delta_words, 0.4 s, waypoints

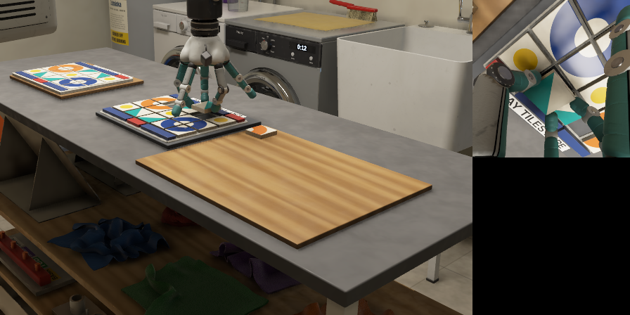R -64 386 1344, 0 100 0, -65 0 76, 50, tips 0 -33 147, 102 -34 138, 20 27 147, -19 27 147, -106 -35 135. Base. Camera 436, 0 36 93, 100 -1 0

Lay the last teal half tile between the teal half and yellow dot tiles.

R left 1 down 1 away 4 tipaway 0 close 15t500505499i505498495m499497499r501498499l500500500 B500500500
